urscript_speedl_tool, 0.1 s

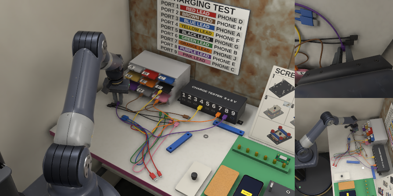R -148 968 1200, 2 100 9, -98 0 17, 13. Base. Camera 980, -1 62 78, 100 2 0

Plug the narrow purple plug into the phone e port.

speedl(in_tool([0.000, 0.000, 0.000, 0.00, 0.00, 0.00]), a=5)
rq_move(255)
set_base([0.000, 0.000, 0.00])
